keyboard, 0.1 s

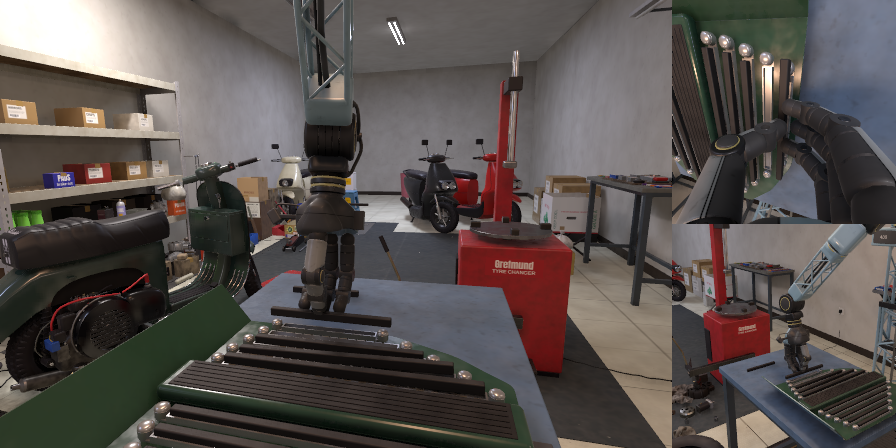R -30 246 629, -8 97 -24, 26 26 93, 3, tips 0 -8 173, 30 6 175, 0 19 178, -30 6 175. Camera 1142, 0 18 98, 100 2 0

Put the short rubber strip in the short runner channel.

> d4 f1 s2 x3
